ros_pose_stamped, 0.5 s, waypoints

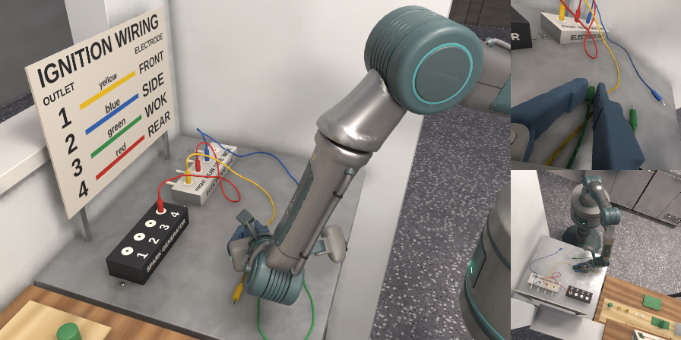R 580 194 879, 56 -72 -41, -74 -66 15, 15. Camera 221 803 1499, 42 -72 -55, -86 -52 1
pose: {position: {x: 0.5795, y: 0.1941, z: 0.8792}, orientation: {x: 0.782, y: -0.305, z: 0.468, w: 0.277}}
gripper: {position: 0.0148}

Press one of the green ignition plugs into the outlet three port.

pose: {position: {x: 0.5804, y: 0.1938, z: 0.8806}, orientation: {x: 0.784, y: -0.308, z: 0.459, w: 0.282}}
gripper: {position: 0.0000}
